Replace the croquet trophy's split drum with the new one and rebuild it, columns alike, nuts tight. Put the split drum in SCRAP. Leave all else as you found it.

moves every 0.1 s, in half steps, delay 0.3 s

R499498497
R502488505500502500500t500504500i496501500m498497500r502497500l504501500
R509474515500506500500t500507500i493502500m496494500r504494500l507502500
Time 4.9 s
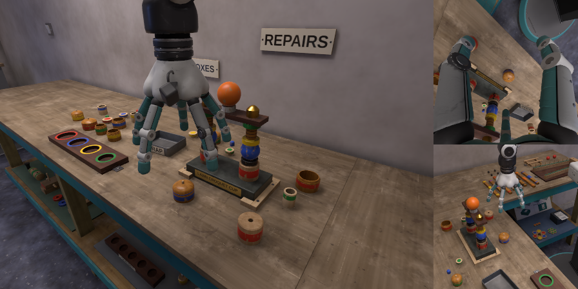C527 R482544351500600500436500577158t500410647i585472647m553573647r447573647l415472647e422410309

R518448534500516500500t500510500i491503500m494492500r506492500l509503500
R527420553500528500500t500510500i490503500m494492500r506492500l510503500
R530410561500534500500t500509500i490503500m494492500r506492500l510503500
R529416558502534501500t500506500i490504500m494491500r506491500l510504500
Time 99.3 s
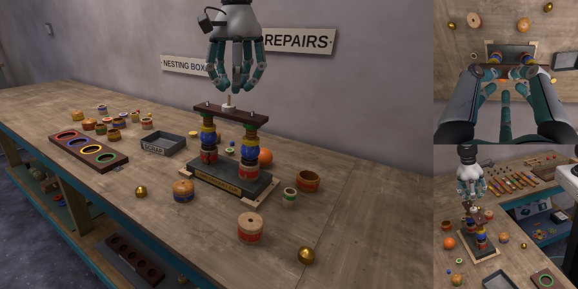C527 R508524386501600499501501600038t500473646i526492647m516522646r484522647l474492647e438412330

R498504499502500501500
hold
hold
hold
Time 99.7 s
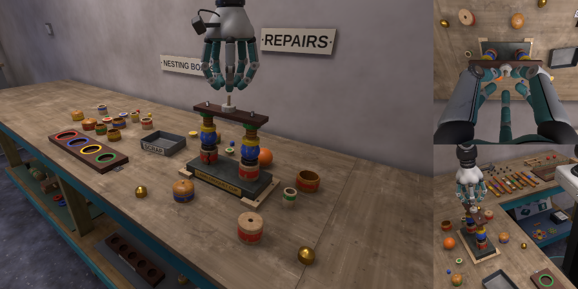C527 R506525390500600500503500600038t500473646i526492647m516522646r484522647l474492647e437412332

R499502497t500503500i496501500m498498500r502497500l504501500
R500508496t500505500i495501500m497497500r503496500l505502500
R500518496i495501500r503496500l505502500
R500524496t500505500i495501500m497496500r503495500l505502500
R499526497t500505500i495501500m498496500r503495500l505502500
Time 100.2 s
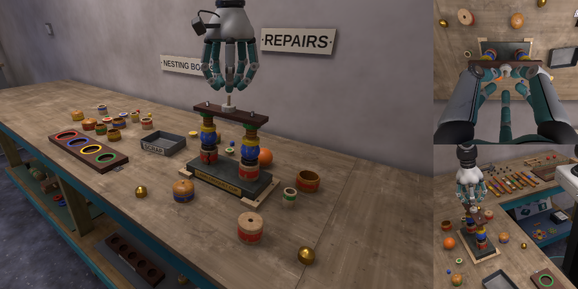C527 R506525390500600500503500600037t500473646i525492647m516522646r485521647l475492647e438412332

R499524497t500505500i495502500m498496500r503495500l506502500
R501516498t500505500i495502500m497496500r504495500l506502500
R499510497t500505500i495502499m497496500r504495499l506502499
Rt500505500i494502499m497496500r504495499l506502499
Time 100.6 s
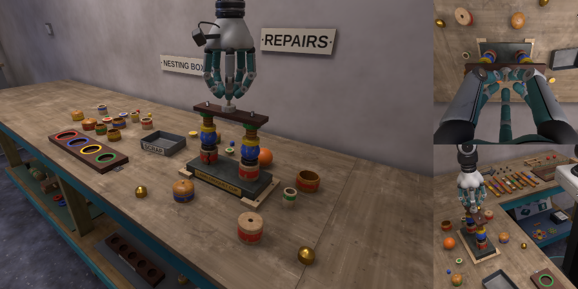C527 R506530390500600500503500600025t500480647i520494647m513518646r488516647l481494647e439414334

R499500497t500505500i495502500m497496500r504495500l506502500
Rt500505500i496501500m497496500r503496500l505501500
Rt500505500i495501500m497496500r503495500l506502500
Ri494501500m496495500r503495502l501500499
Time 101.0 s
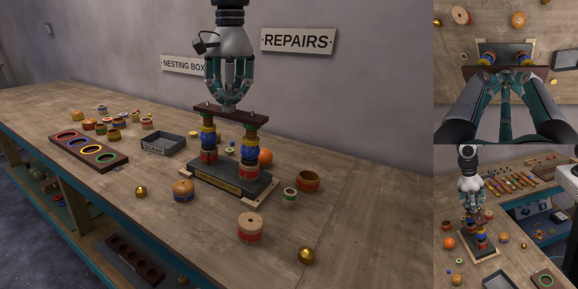C527 R506533390500600500503500600013t500486647i514496646m510513647r492510647l487496647e440415335

Rt500500499i499500499m496495499r501499498
Rm495493501
Rt500505498i494502497m497495498r506493496l506503497
Rt500510496i488505494m494492493r508489495l512504494
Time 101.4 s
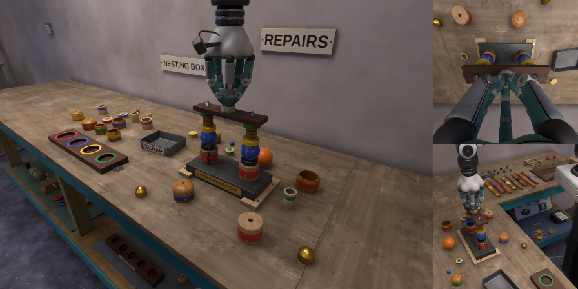C527 R506533390500600500503500600006t500490648i511496648m508510648r493508650l490497648e440415335

Rt500514493i483506490m491487487r511484491l517506490
Ri482506489m490486487r512483489l518506489
Rr512483488l517505489
R499496497
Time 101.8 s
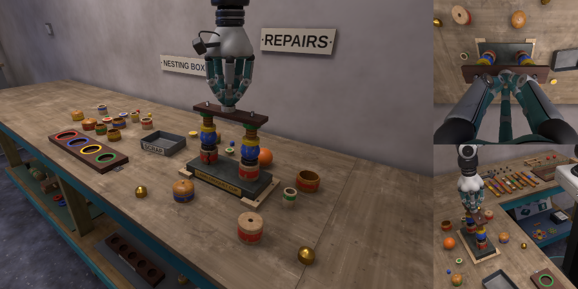C527 R506533390500600500503500600003t500490647i510496647m506508649r494507650l491497647e440415335

R500482496
R500462496
R505438493500496500500
R516424487500490500500
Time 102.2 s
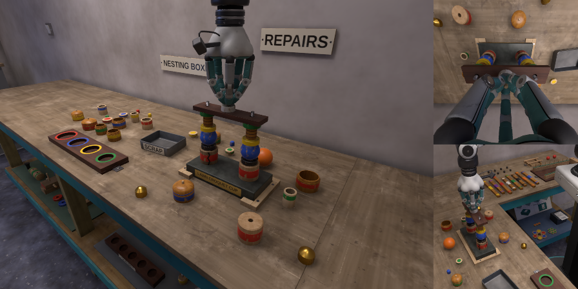C527 R506533390500600500503500600002t500491647i509497647m506508647r495507650l492497647e440415335

R543432471500486500500
R572454455500482500500
R598482440500476500500
R612504431500468500500
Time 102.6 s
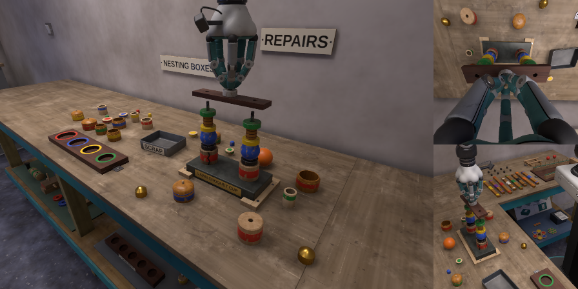C527 R507521389500600500499500600002t500491647i509497647m506508647r495507650l492497647e437412331

R616522428500462500500i483505489m491486489r511483488l517504489
R615536430500460500500
R609552434499456497500
R601566437499454497500
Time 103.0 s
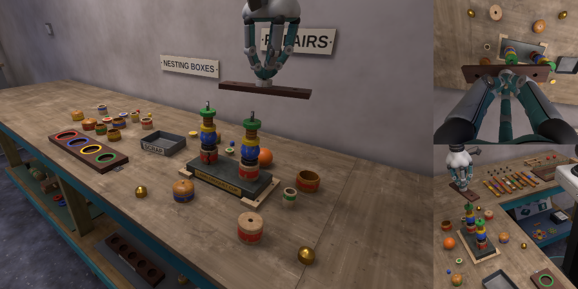C527 R527516377500600500481500598002t500491647i509497647m506508647r495507650l492497647e446415329

R592580444501454498500
R583594449501454498500
R568610459499458497500
R550622469499462497500
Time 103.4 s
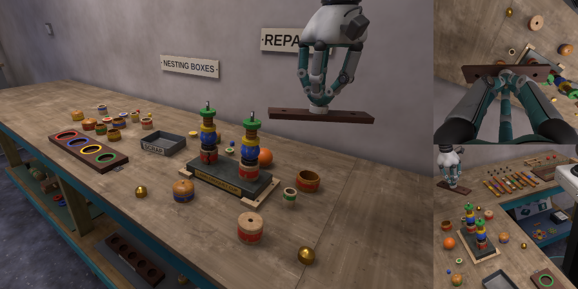C527 R551527363499600500451500587002t500491647i509497647m506507647r495507650l492497647e463428327

R532630481501468498500
R518630488501472498500t500513492m491487490r510483489
R506614496501478498500
R500592500502486496500
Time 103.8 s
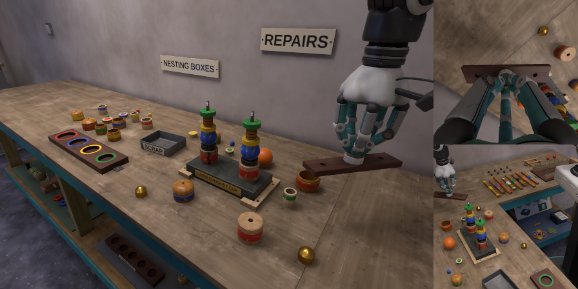C527 R567551354499600500426499567002t500491647i509496647m506507647r495507650l492497647e477448326

R497560501500492496500
R497534501
R497512501500500500500
hold
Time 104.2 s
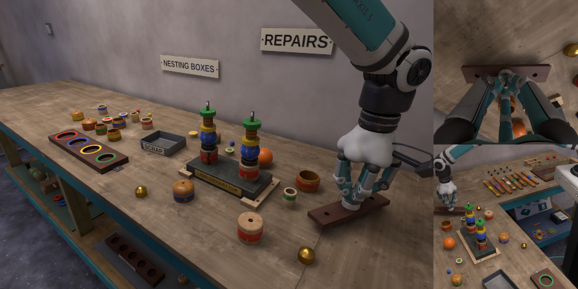C527 R570576352499600500416499554002t500491647i509497647m506507647r494507650l492497647e484464326

hold
hold
R498498499
hold
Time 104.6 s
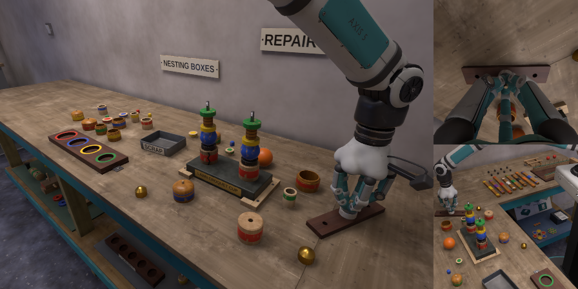C527 R570580352500600500415500553002t500491647i509496647m506507647r494507650l492496647e485467327

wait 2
R498498499
hold
Rl516505489
Rt500512492i483505489m490487490l517505489
Rt500508495i489504493m492491494r508488493l511504493
R497500501t500501498i498502498m497497498r504496498l502502498
R496502500t500498500i502501500m499500500r501500499l497501500
Rt500498500i502501500r501501498l497501500
Rt500498500i502501500m500501499l497501500
Ri502501500r501502498l497501500
R498500499t500497500i504499500m502503499r499503499l495500500
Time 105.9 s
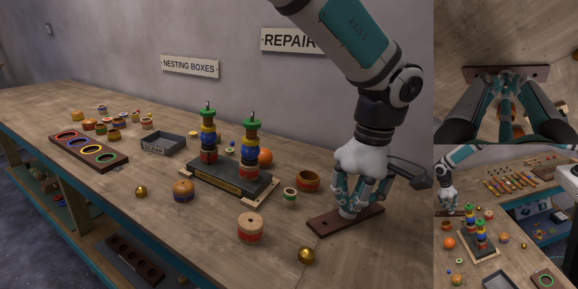C527 R570580352500600500415500553005t500488647i511496648m506508648r494507650l490496647e485467327

Rt500494500i507498500m504505500r496506499l493500500
R498494499t500492500i508498500m505507500r495508499l491499500
R498476499t500490499i509497499m506509500r494509499l491497500
R498452499501506498500t500490499i509497499m506510500r493509499l490496500
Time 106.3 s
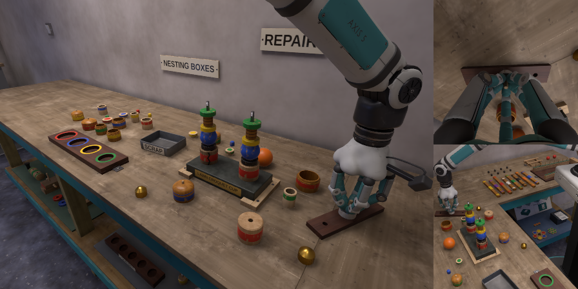C527 R569581352500600500415500553009t500486647i514497648m508510647r494510648l486497647e485467327

R496418500500524500500t500490500i510496500m507510500r493510500l490496500
R489390504500542500500t500490500i511496500m507510500r492510500l490496500
R475378513500558500500t500489500i511496500m507510500r492510500l490496500
R457380523500572500500t500489500i511496500m507510500r492510500l489496500
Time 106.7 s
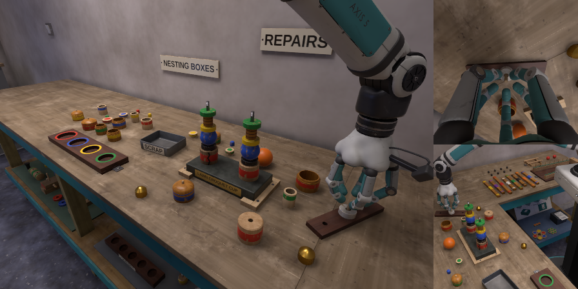C527 R569574352500600500417500556032t500474646i524494647m514520646r487519646l475494647e484463327

R439396537499582502500m505506500l492497500
R426414546501588503500i504498500l496497500
R420434549501590503500t500499500
R419448548499592502500
